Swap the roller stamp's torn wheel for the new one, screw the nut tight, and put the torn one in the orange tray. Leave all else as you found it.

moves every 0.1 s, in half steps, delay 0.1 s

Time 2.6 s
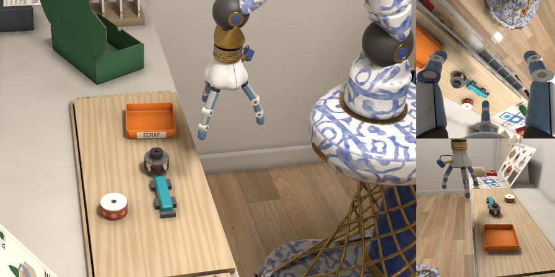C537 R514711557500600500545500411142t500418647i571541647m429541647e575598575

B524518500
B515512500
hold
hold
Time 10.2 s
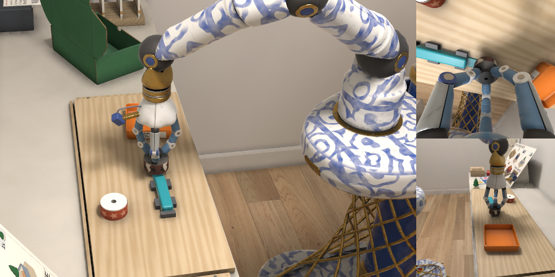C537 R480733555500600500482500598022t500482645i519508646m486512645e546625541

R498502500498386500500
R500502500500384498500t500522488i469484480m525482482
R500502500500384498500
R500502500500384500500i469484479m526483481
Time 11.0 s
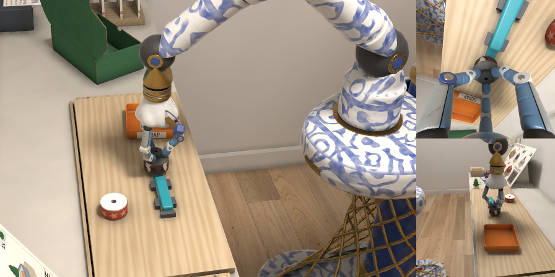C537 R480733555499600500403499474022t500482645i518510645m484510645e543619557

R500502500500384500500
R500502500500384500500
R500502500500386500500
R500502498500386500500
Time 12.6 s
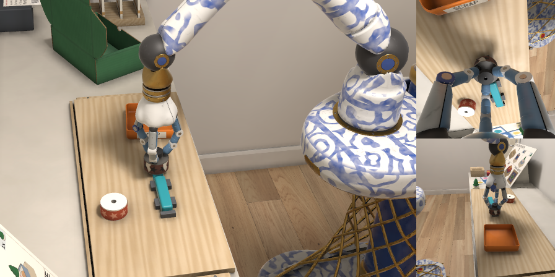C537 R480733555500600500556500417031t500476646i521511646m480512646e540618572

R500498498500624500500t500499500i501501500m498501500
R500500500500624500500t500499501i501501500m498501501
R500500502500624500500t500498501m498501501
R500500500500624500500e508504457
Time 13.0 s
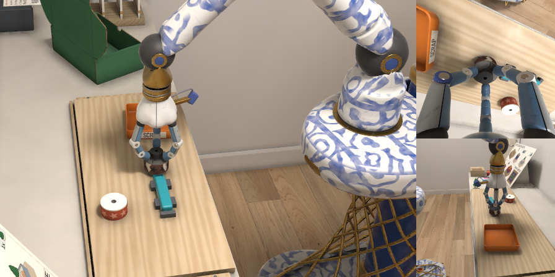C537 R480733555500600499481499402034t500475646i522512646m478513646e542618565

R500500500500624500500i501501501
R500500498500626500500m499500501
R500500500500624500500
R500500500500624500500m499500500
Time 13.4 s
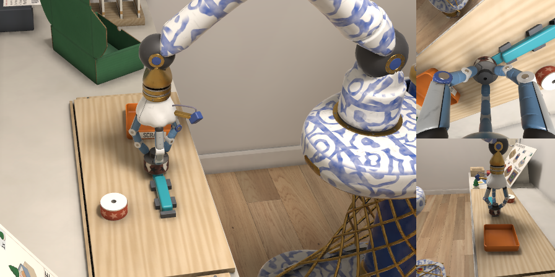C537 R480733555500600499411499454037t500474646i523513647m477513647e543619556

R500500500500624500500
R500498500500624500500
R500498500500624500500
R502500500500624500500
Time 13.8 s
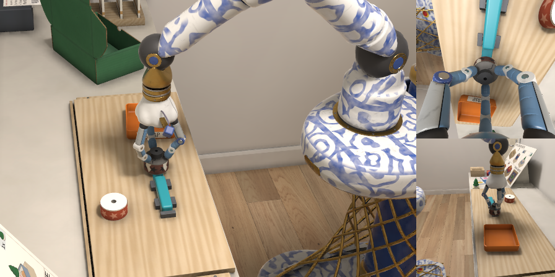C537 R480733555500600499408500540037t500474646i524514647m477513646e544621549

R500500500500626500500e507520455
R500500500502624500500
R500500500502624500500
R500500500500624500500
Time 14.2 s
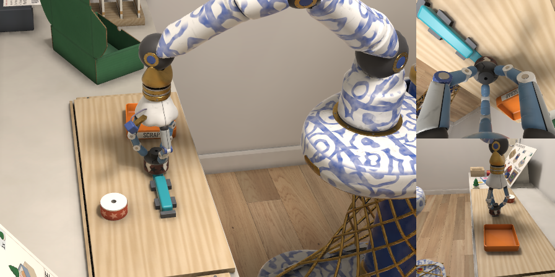C537 R480733555500600500474500597038t500474646i524514647m477513646e546625540

R500500502500624500500
R500500500500624500500t500502500i497498499m502499500
R502500500500624500500t500504500i495497499m504498500
R500500500502618500500
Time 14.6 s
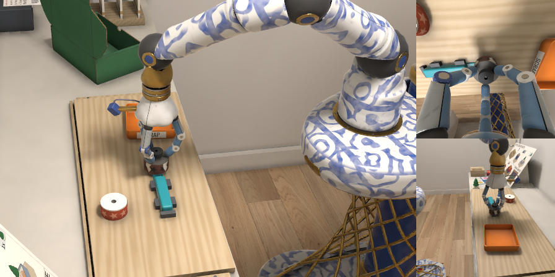C537 R480733555500600499568501574033t500475646i521512646m478512646e547629534

R500502500502576500500t500504500i496498500m504498500
R500500500500530500500t500504500i496498500m504498500
R500500500500506500500t500504500i501501500m504498500
Rt500499500i499500500m501499500
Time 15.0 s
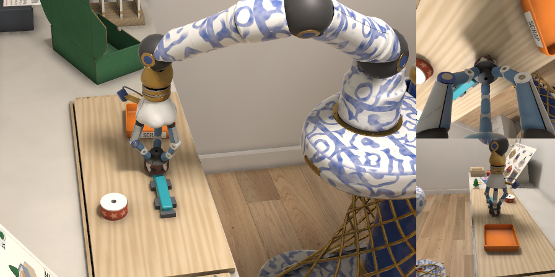C537 R480733555500600499589500546027t500479646i519511647m481511647e547632531

Rt500508496i487493494m512493494
Rt500516492i477487487m521487487
Rt500517492i477487487m522487487
Ri478488487m521488487
R500498500500496500500i479489488m520488488
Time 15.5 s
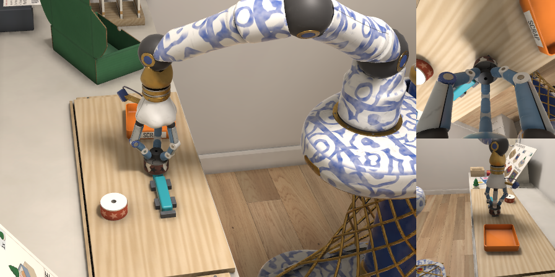C537 R480733555500600500589500546023t500481646i517509646m483510646e547632531

R500498500500478500500t500514494i481490490m518490490
R500498500500454500500t500512495i483491491m517491491e501492506
R500500500500420500500i484491492m516492492
R502500500500394500500
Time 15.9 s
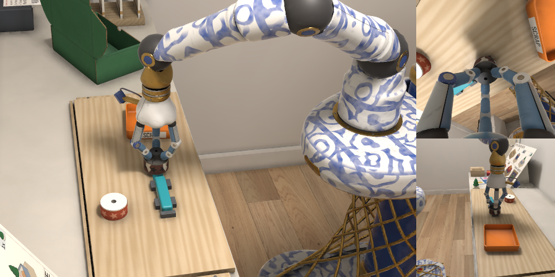C537 R480733555500600500576500565023t500480646i517510646m482509646e547630533

R500500500498382500500t500513494i483490491m517491491
R500500500498380500500
R500498500500380500500
R500498500500380500500t500512494i485490491m517492491e495482531
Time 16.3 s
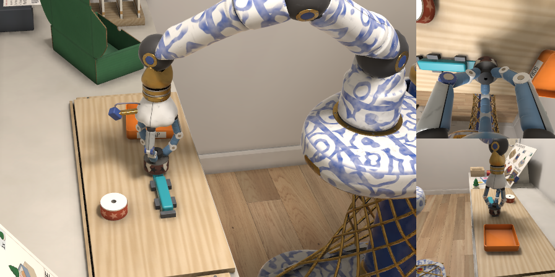C537 R480733555500600499502501600023t500481646i517510646m482509646e546625541

R500500500500380500500
R500500502500380500500
R500500502500380500500t500511495i485490492
R500500500500380498500
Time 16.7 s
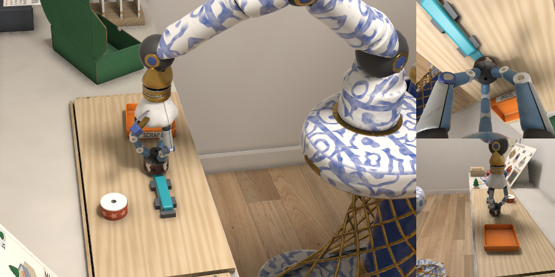C537 R480733555499600500425500567023t500481646i517510646m482510646e545621547

R500498500500378498500
R500500500500380498500i486490492m516493492
R500500500498380500500
R500500500498380500500
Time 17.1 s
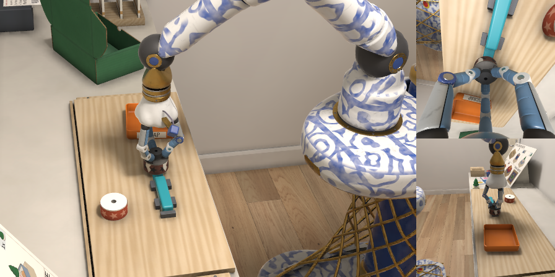C537 R480733555500600500401500486023t500481646i517510646m483510646e543619556

R500500500500380500500e495494531
R500500500500380500500
R500500500500380500500
R500500500500380500500
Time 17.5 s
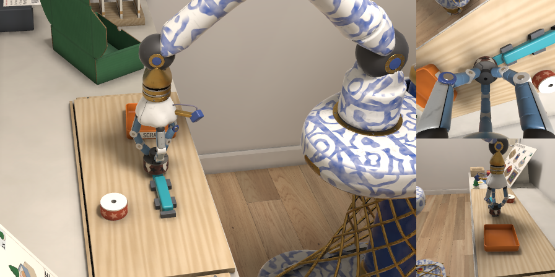C537 R480733555500600499446499416023t500481646i517509646m483510646e542618563

R500500500500380500500
R500500500500380500500
R502500500500380500500
R502500500500378500500
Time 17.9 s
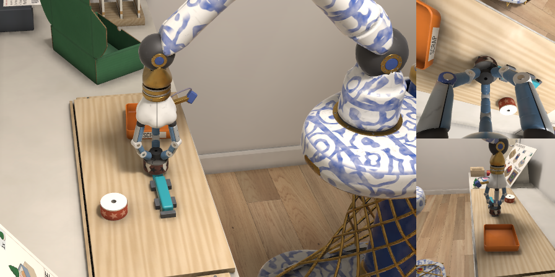C537 R480733555500600500530500405023t500480646i517509646m483510646e540618570

R500500500500380500500e493504529
R500500500500388500500t500508496i489493494m512494494
R500500500500428500500t500503499i496498498m504498498
R500500500500480500500t500499500i501500500m499500500
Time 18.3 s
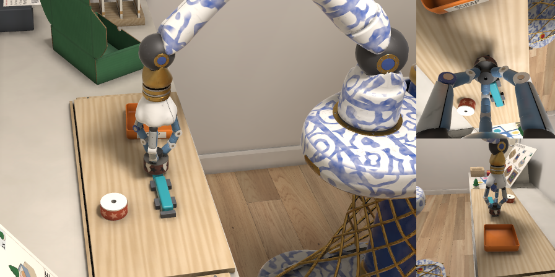C537 R480733555500600500590500456024t500480646i518509646m483510646e539618576

R500500500500546500500t500499500i501500500m499501500
R500498500500598500500t500498500i501500500m499501500
R500498500500622500500t500498500i501501500m498501500
R500500500500624500500t500497500i502503500m497501500
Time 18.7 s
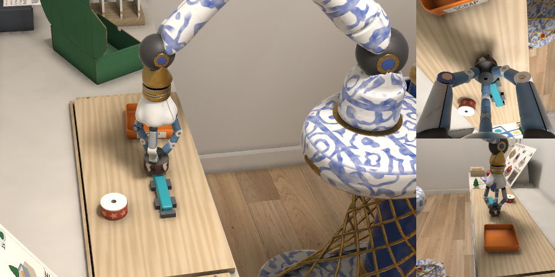C537 R480732555500600500556500417029t500477646i520510646m480511646e540618572

R500500500500624500500
R500500500500624500500i502502500m498501500
R500498500500624500500t500498500i502501500m498501500
R500500500500626500500
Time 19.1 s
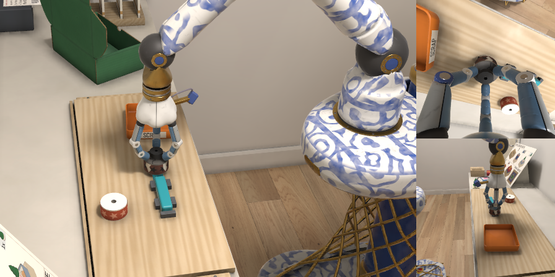C537 R480732555500600499482499402034t500475646i522512646m478513646e542618564

R500500500500626500500i501501500e508506457
R500500500500626500500
R500498500500624500500
R500500500500624500500
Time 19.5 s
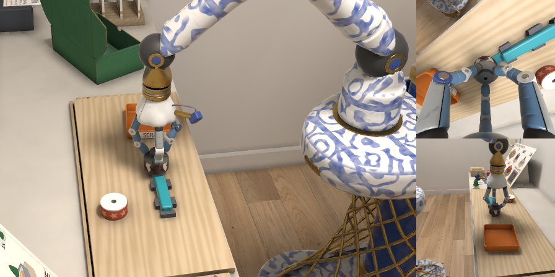C537 R480732555500600499411499454037t500474646i523513646m477513646e543619556

R502500500500624500500
R502500500500624500500
R500500500500624500500
R500500500500624500500
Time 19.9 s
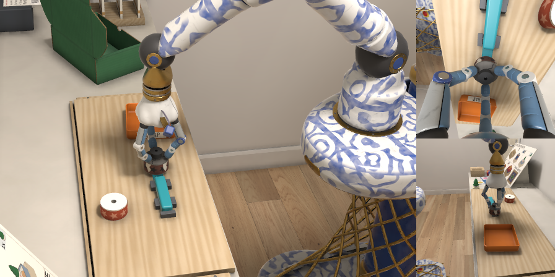C537 R480732555500600499413500550037t500474646i523513646m477513646e545621549

R500500500500624500500e506518457
R502500500500624500500
R500500500500624500500
R500500500500624500500
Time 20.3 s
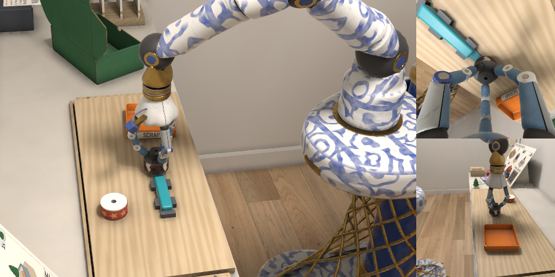C537 R480733555500600499474501597037t500474646i523513646m477513646e546625541

R500500500502626500500
R500500500502626500500t500502500i498499500m502499500
R500500500500624500500t500504500i496498500m504498500
R500500500500616500500m504498500e505528465
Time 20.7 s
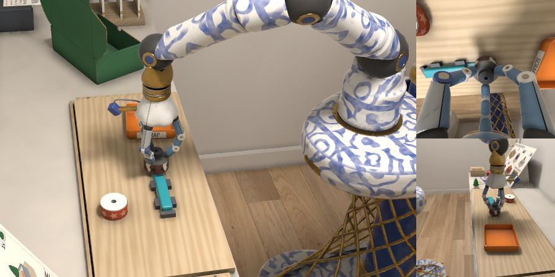C537 R480732555500600499568501573034t500475646i522513646m478512646e547629534

R502500500500576500500t500504500i496498500m504498500
R500500500500532500500t500504500i496498500m504498500
Ri501500500m504498500
Rt500499500i499499500m501500500
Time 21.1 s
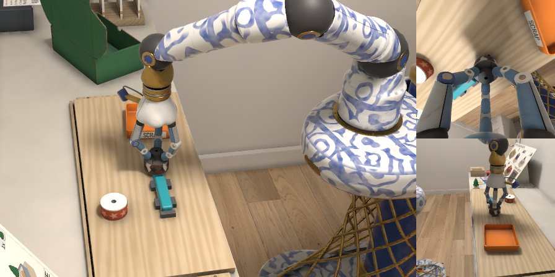C537 R480733555500600499589500546027t500479646i519511647m482511647e547632531

Rt500504498i493496497m506496497
Rt500508496i487493494m511493494
R500500500t500509496
hold
R500498500500496500500i488493495m511493495
R500498500500478500500i488493494m511493494
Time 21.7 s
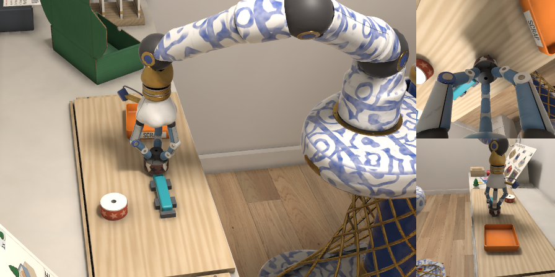C537 R480733555500600499589500546024t500480646i518510646m483510646e547632531

R500500500500454500500t500509497m512493494
R500500500500422500500i488493494
R500498500500394500500i488492494
R500498500500382500500t500511495i487491493m515494493
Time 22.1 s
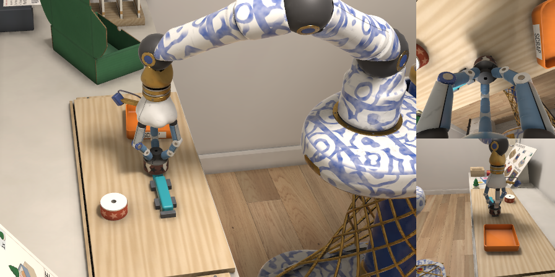C537 R480733555500600499562500578024t500480646i517511646m482509646e547629535

R500500500500380500500t500512495i486490492m516493492
R500500500500380500500e497480530
R500498502500378500500
R500500502500378500500t500511495
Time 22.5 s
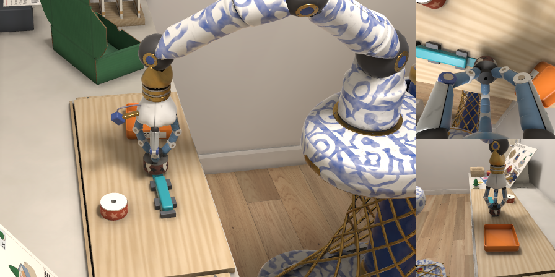C537 R480733555500600500481500598023t500480646i517511646m483509646e546624542

R500500500498380500500
R500498500500380498500
R500498500500380498500
R500500500500380500500
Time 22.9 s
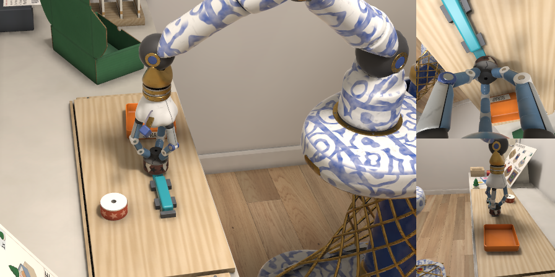C537 R480733555500600500408500539023t500480646i517511646m483509646e544621550

R500500500498380500500e495490533
R500500500500380500500
R500500500500380500500
R500500500500380500500
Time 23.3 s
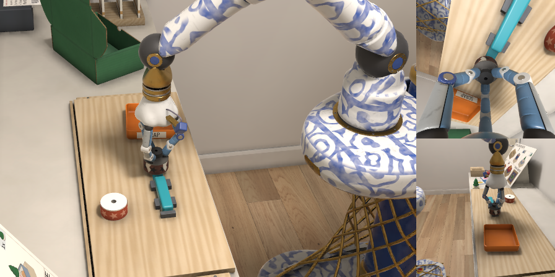C537 R480733555499600500406499465023t500480646i517511646m483509646e543619557

R500500500500378498500i487489493m517493492
R500500500500378498500
R500500500500380500500
R500500500500380500500
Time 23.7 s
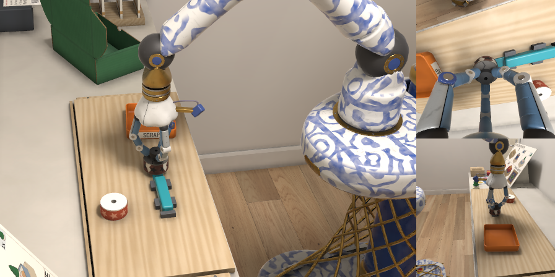C537 R480732555500600500466500406023t500480646i518510646m483510646e542618565

R500500500500380500500
R500500500500380500500
R502500500498380500500e495500531
R502500500500380500500
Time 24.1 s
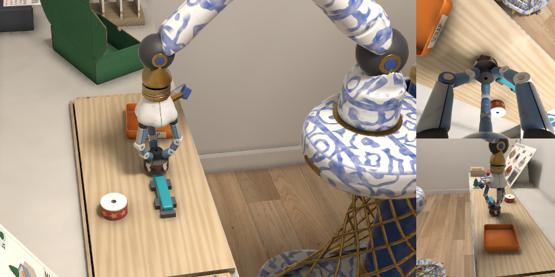C537 R480732555500600500550500413023t500480646i518510646m484510646e540618572

R500500500500388500500t500509496i489492494m512494494
R500500502500428500500t500503499i496497499m504498499
R500500502500482500500t500499500i501500500m499500500
R500500500500546500500t500499500i501500500m499501500
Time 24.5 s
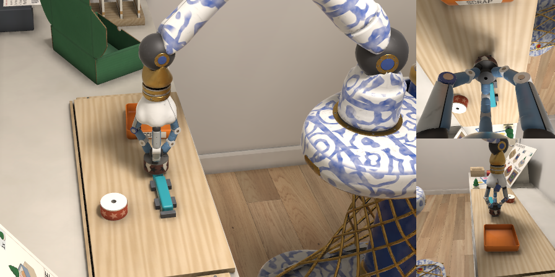C537 R480732555500600500592500460025t500480646i518511646m482510646e540618576

R500500500500596500500t500498500i502501500
R500500500500620500500t500498500i502501500m498501500
R500498500500626500500t500496500i503503500m495502500
R500498500500626500500t500496500
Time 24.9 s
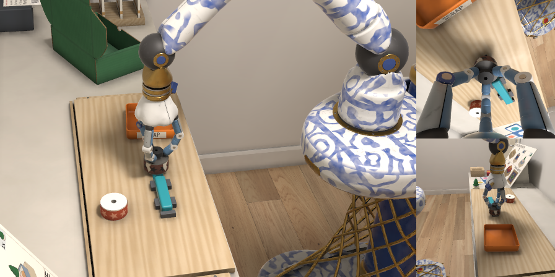C537 R480732555500600500547500412030t500477646i521511647m481512646e541617570

R500500500500624500500i502502500
R500500500500624500500
R500500500500624500500
R500500500500624500500
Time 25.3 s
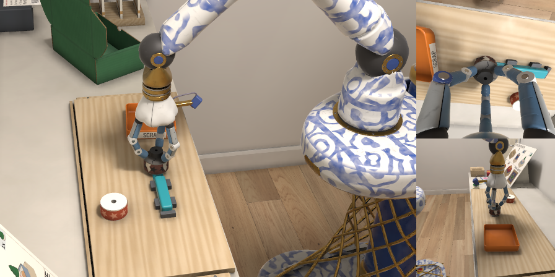C537 R480732555500600500450499413037t500473646i523513647m477514647e542618562

R500500500500624500500e508506457
R500498500500624500500
R502498500500624500500
R502500500500624500500
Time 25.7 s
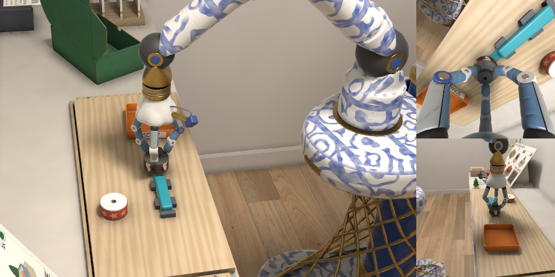C537 R480732555500600499403500474038t500473646i523514647m477514647e544619554

R500500500500624500500t500499500
R500500500500624500500
R500500500500626500500
R500500500500626500500
